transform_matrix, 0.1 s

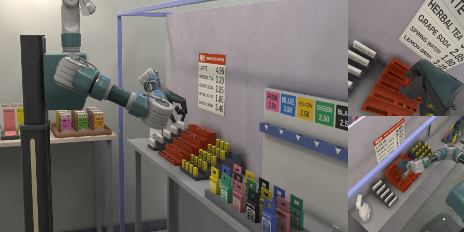R 490 136 164, 13 2 -99, 98 14 13, 12, tips 15 27 124, 15 64 125, 6 44 75, -10 40 66, -22 39 60. Base. Camera 218 -1996 519, 12 98 -16, 99 -12 0
matrix: -0.145 0.981 0.130 0.490 0.989 0.143 0.024 0.136 0.005 0.132 -0.991 0.164; gripper: 0.012; thumb: 0.015 0.027 0.124; index: 0.015 0.064 0.125; middle: 0.006 0.044 0.075; ring: -0.010 0.040 0.066; little: -0.022 0.039 0.060
base: 0.000 0.000 0.000

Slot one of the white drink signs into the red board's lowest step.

matrix: -0.183 0.969 0.164 0.481 0.983 0.180 0.034 0.185 0.004 0.167 -0.986 0.151; gripper: 0.010; thumb: 0.015 0.029 0.125; index: 0.015 0.063 0.125; middle: 0.006 0.044 0.073; ring: -0.010 0.040 0.065; little: -0.021 0.039 0.059
